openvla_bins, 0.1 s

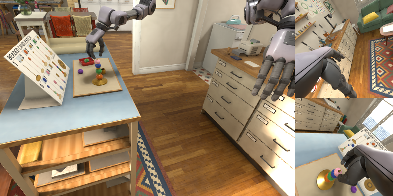R -282 -239 925, -6 81 58, -65 41 -64, 30, tips 14 24 124, 23 70 126, 5 68 125, -12 43 56, -28 40 51. L 308 -41 450, -6 81 58, 51 -48 72, 96, tips 15 12 123, 26 -105 124, 5 -106 125, -16 -106 122, -40 -102 103. Base. Camera 542, 6 -81 -58

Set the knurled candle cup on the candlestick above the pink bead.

128 123 136 128 128 128 128 128 126 128 128 130 128 128 130 128 128 128 128 128 127 129 128 128 128 128 128 128 255 128 128 128 128 128 128 128 128 128 128 128 128 128 128 128 128 128 128
